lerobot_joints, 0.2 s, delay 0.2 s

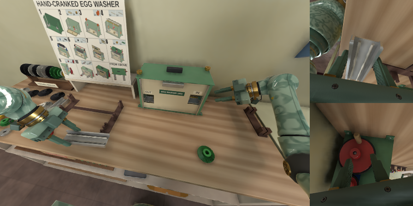R joints 63 27 -13 66 115 -110 -54, 663 -229 97, 23 76 -60, -93 -1 -38, 37. L joints 82 105 -80 129 131 -80 -43, 332 380 65, 3 -39 -92, 99 10 -1, 52. Torso joints 218. Base. Head 11 45. Camera 200 15 454, 69 13 -71, 19 -98 0
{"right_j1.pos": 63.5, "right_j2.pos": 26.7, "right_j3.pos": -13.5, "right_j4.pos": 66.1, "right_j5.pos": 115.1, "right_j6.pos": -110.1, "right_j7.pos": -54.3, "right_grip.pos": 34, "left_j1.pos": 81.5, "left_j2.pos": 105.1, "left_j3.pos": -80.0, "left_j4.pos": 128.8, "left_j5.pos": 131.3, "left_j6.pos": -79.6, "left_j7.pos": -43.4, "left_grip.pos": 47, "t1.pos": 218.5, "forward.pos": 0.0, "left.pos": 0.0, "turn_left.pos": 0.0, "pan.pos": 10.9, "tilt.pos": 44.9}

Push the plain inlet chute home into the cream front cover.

{"right_j1.pos": 59.0, "right_j2.pos": 41.3, "right_j3.pos": -19.8, "right_j4.pos": 95.0, "right_j5.pos": 117.4, "right_j6.pos": -115.5, "right_j7.pos": -30.2, "right_grip.pos": 34, "left_j1.pos": 82.9, "left_j2.pos": 94.1, "left_j3.pos": -63.5, "left_j4.pos": 135.3, "left_j5.pos": 132.6, "left_j6.pos": -90.5, "left_j7.pos": -1.6, "left_grip.pos": 38, "t1.pos": 218.9, "forward.pos": 0.0, "left.pos": 0.0, "turn_left.pos": 0.0, "pan.pos": 10.9, "tilt.pos": 45.0}
